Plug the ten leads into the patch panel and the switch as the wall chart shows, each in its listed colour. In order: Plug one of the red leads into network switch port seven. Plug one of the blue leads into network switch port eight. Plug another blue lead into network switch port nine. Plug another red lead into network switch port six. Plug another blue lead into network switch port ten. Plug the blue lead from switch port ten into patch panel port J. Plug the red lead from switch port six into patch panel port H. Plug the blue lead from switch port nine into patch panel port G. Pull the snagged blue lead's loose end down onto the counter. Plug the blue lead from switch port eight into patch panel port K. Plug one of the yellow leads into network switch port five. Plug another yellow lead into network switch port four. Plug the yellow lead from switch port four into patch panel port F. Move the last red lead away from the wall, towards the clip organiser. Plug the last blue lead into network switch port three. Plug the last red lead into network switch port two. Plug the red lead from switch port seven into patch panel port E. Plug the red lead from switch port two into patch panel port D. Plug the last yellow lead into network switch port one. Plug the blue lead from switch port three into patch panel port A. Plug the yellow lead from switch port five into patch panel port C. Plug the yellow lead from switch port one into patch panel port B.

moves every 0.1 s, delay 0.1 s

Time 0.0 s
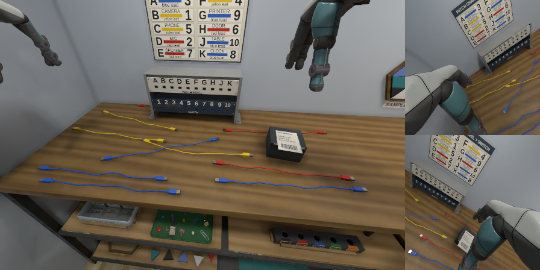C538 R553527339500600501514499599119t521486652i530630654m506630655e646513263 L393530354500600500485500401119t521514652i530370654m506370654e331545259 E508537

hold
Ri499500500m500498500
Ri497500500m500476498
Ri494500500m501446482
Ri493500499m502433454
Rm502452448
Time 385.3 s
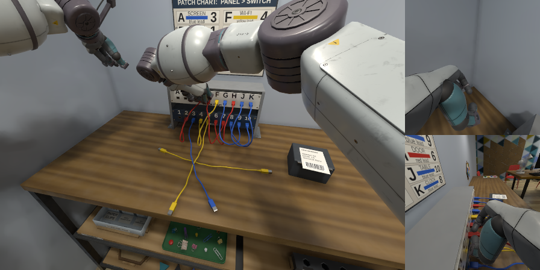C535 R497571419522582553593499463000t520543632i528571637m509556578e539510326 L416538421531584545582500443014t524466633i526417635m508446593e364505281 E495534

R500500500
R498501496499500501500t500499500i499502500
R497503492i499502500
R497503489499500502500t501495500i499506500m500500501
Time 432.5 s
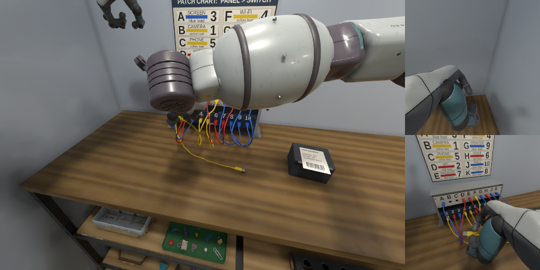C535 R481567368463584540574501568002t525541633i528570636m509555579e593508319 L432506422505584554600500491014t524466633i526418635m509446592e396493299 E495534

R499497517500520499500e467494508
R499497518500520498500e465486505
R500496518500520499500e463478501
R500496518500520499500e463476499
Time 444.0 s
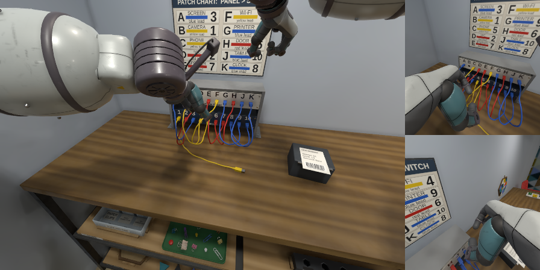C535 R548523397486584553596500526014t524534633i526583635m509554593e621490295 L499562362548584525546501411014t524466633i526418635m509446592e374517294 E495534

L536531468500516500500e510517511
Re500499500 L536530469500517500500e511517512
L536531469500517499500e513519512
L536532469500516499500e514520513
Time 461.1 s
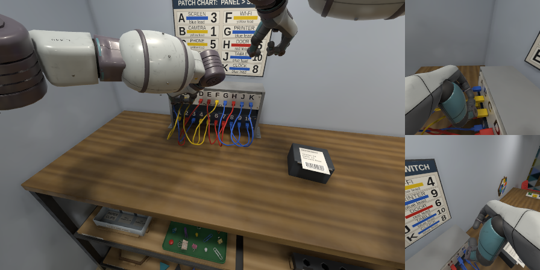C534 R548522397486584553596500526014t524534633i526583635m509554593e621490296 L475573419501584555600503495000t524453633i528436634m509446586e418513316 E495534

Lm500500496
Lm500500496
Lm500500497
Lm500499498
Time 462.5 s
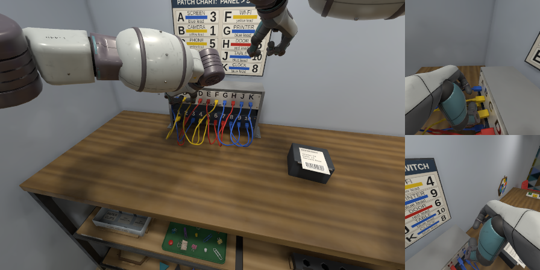C535 R548523397486584553596500526014t524534633i526583635m509554593e621490295 L475572417501584555600503495016t524467634i525416635m509446592e416512314 E495534

L487470477t500497499i501503500
L477463481500501499500
L469459487t500496500
L464458493499502499500i500501500
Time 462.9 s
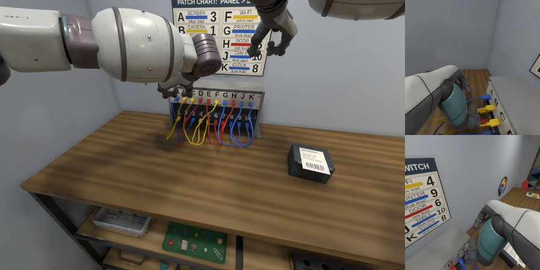C535 R548523397486584553596500526014t524534633i526583635m509554593e621490295 L470561409501583555600502494016t524468633i526417635m509446593e407505310 E495534

L465461497
L467464499500501499500e475483480
L473471499500501499500
L479478499
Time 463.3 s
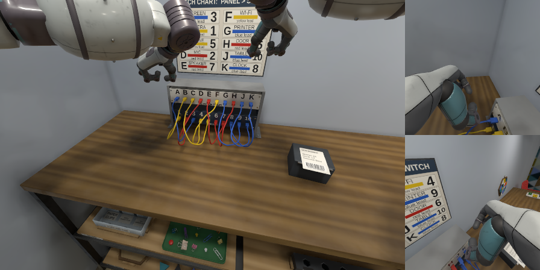C535 R548523397486584553596500526014t524534633i526583635m509554593e621490295 L456545407504584554600501492014t524466633i526417635m509446593e396498301 E495534

L487487500
L494495501
hold
hold
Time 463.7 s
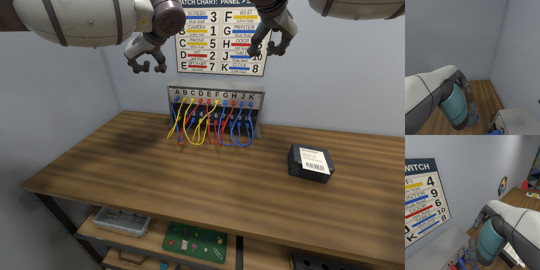C535 R548523397486584553596500526014t524534633i526583635m509554593e621490295 L450539407505584554600500492014t524466633i526417635m509446593e392495298 E495534

hold
hold
hold
hold
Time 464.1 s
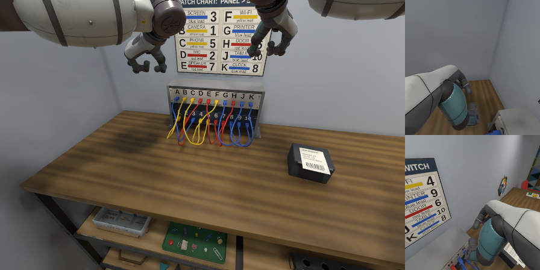C535 R548523397486584553596500526014t524534633i526583635m509554593e621490295 L450539407504584554600500492014t524466633i526417635m509446593e392495298 E495534

hold
hold
hold
hold
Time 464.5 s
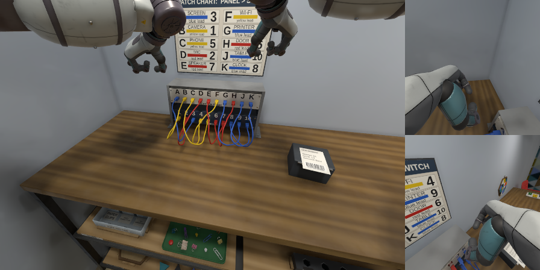C535 R548523397486584553596500526014t524534633i526583635m509554593e621490295 L450539407504584554600500492014t524466633i526417635m509446593e392495298 E495534

done
